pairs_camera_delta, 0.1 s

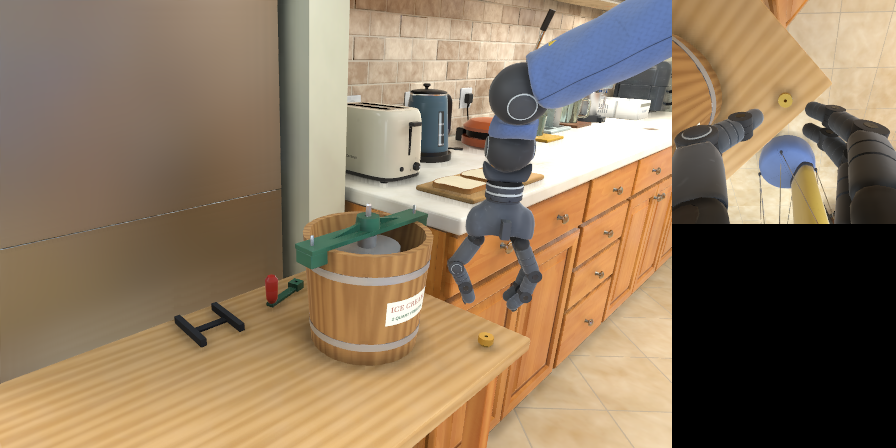R 277 126 873, -1 94 33, 99 5 -9, 52, tips 0 -38 176, 15 36 178, -15 36 178. Base. Camera 513, 2 -94 -34

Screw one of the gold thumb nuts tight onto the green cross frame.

position x=-1 y=+18 z=+6 rotation rx=+0.2 ry=-3.6 rz=-1.2 grip=+1 thumb thumb_x=+0 thumb_y=+0 thumb_z=+0 index index_x=+0 index_y=+0 index_z=+0 middle middle_x=+0 middle_y=+0 middle_z=+0 | base forward=+0 left=+0 turn_left=+0.0
